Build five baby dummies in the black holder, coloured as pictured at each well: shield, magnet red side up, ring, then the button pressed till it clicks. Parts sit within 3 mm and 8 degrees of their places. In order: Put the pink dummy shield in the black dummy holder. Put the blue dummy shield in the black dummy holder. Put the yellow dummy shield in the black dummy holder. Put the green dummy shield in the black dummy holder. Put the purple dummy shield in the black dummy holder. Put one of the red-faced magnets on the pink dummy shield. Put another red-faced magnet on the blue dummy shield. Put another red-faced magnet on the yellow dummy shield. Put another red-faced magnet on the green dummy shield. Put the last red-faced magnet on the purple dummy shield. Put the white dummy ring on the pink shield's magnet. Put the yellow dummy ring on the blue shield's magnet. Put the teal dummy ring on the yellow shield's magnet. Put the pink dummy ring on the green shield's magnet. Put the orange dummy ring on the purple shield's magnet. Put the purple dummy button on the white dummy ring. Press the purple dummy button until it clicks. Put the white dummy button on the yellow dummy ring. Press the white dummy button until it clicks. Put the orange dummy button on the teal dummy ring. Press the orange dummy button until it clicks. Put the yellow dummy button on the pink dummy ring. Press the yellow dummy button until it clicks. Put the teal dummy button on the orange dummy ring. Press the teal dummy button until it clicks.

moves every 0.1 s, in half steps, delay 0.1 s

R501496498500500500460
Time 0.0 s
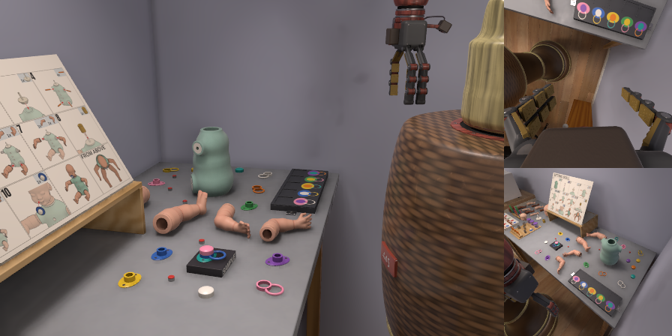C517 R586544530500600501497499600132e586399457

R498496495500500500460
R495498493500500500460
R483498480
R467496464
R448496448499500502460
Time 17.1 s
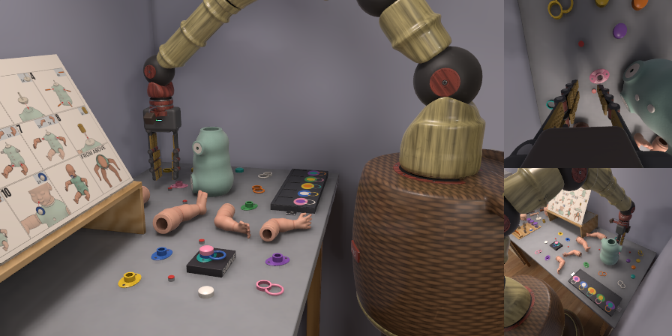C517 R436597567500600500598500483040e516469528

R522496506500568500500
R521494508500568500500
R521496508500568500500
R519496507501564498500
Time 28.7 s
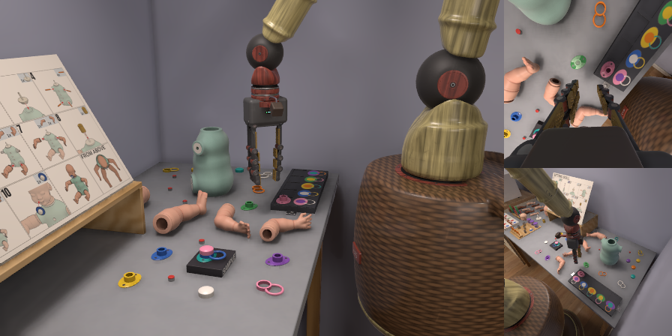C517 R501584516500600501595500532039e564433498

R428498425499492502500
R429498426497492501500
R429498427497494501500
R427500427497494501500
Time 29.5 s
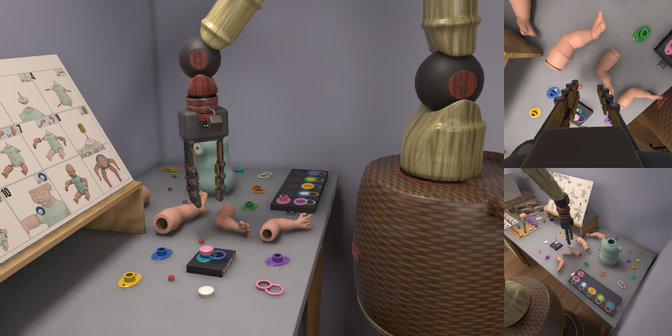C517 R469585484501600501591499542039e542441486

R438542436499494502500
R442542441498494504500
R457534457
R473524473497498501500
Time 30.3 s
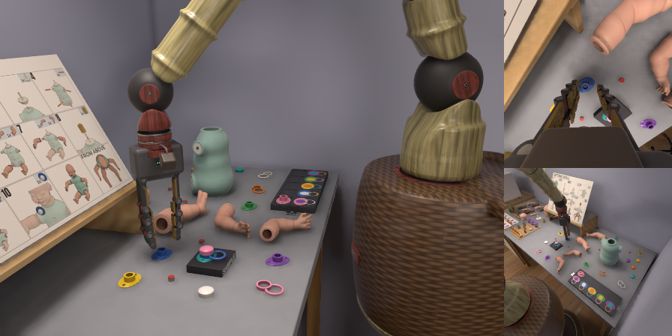C517 R451598466501600500588499547039e525454477

hold
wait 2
R503496504
hold
hold
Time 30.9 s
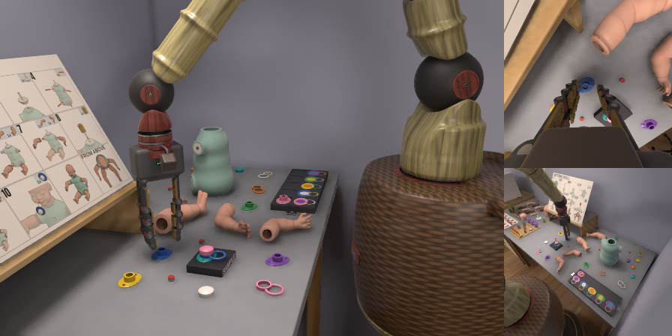C517 R451598466500600500588500547039e525454478

hold
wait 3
R499502502
R498508499
R497514496
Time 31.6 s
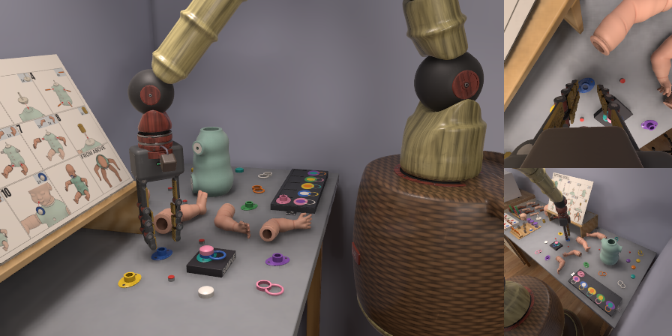C517 R450599466500600500588500547039e524455478

R497518496
R498516499
R500510500501500503474
hold
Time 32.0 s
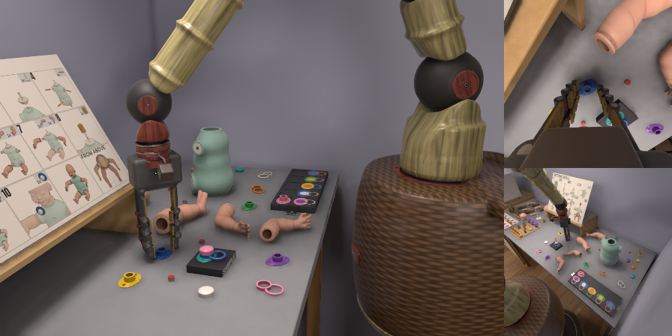C517 R450602465501600500588499547039e522457477

R502500501
hold
hold
hold
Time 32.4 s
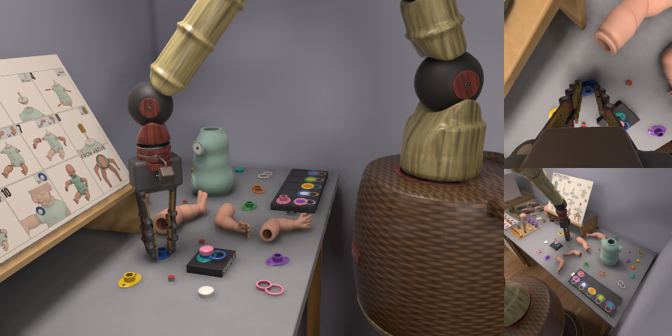C517 R449603465500600501588500547023e522458476

hold
hold
R504486502
R503472504
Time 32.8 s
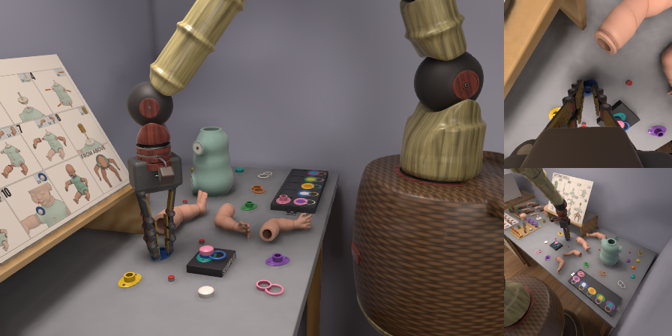C517 R449603465500600501588500547018e522458476

R507444508
R515422519498498499500
R530412535498496499500
R544416550501496498500
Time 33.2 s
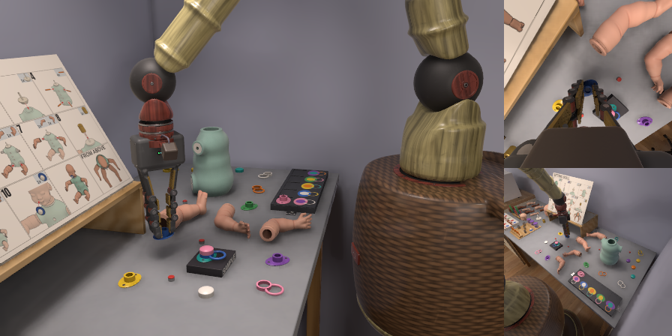C517 R451591467499600500588501548018e528451478

R556428563501494498500
R562444570501494498500
R568464575501494498500
R570482581501492498500
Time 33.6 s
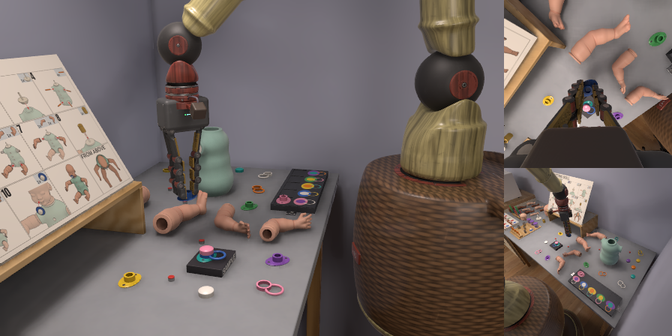C517 R463577481499600500586501552018e542440485

R573494582501492498500
R572498584501492498500
R573498582501492498500
R573498582501492498500
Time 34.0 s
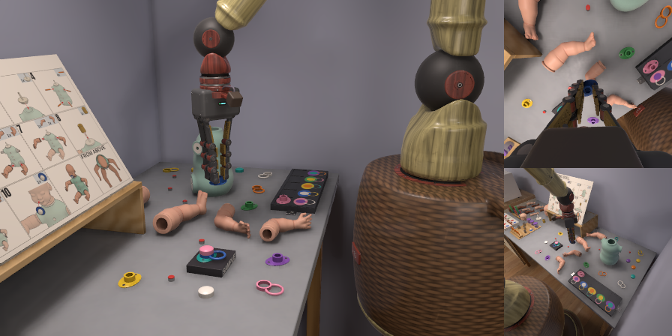C517 R479576498499600499582501557018e554434492

R573498582503492499500
R573498582503492499500
R573500582503492499500
R572502582501492498500
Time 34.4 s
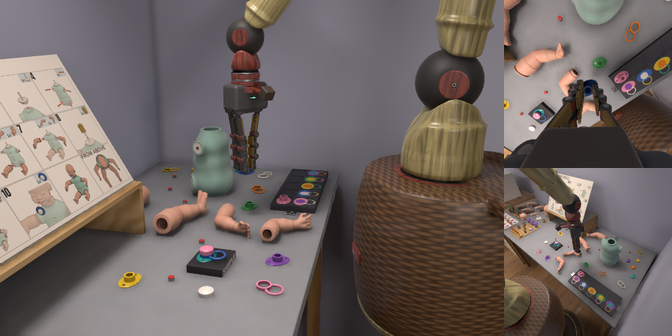C517 R494576515499600499579501561018e564431497

R572506582501494498500
R570516581503494499500
R568538575503492499500
R561558567504494497500
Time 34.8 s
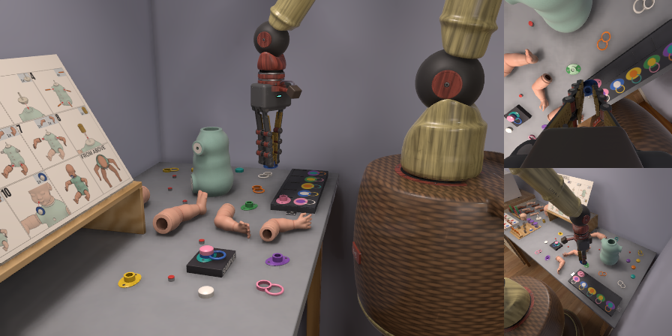C517 R509578533499600499576502565018e571430501

R550570553504496497500
R536570540503496499500
R523560522
R512544508
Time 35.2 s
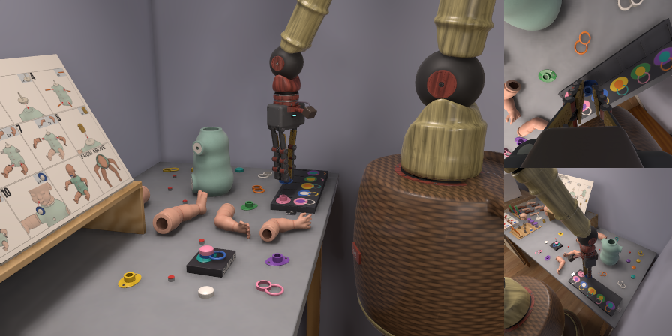C517 R518593543500600499574501568018e566436510

R506524501
R503510499
R503502499
hold
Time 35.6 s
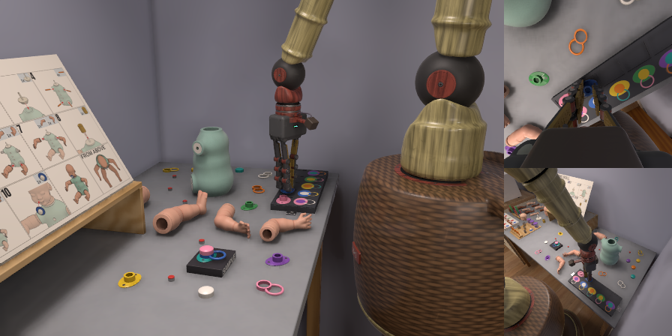C517 R519598544500600500573500568018e562439513

hold
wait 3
R502496496
hold
R502498496
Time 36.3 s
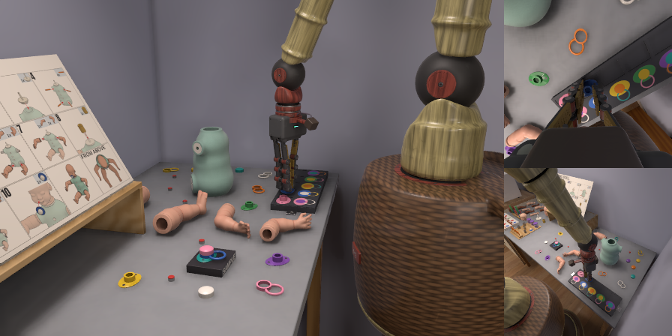C517 R519598544500600500573500568018e562439513

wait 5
R503498499
hold
R503502499
R503504499
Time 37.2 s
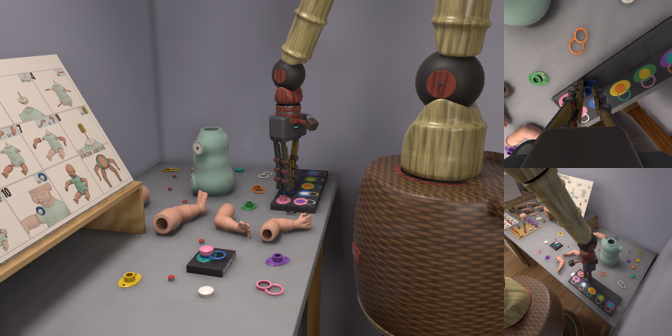C517 R519599544500600500573500568018e562439513

R503504499
R503502499
hold
hold
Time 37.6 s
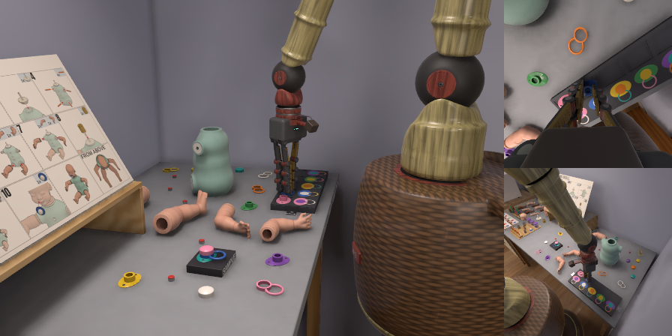C517 R519600544500600500573500568018e561440514

hold
R503498499500500500510
R503496499500500500512
hold
R501496498
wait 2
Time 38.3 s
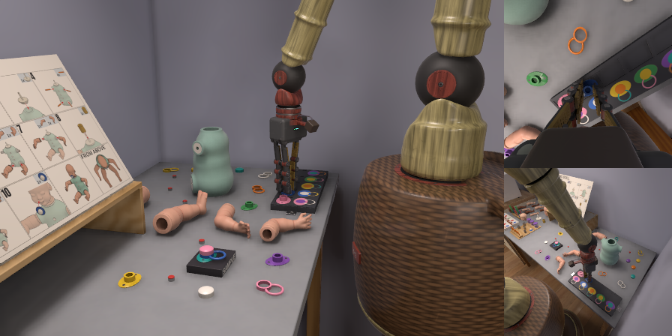C517 R519600544500600500573500568023e561440514

hold
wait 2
R503488499
R501474498500500500510
R495450491500498500500
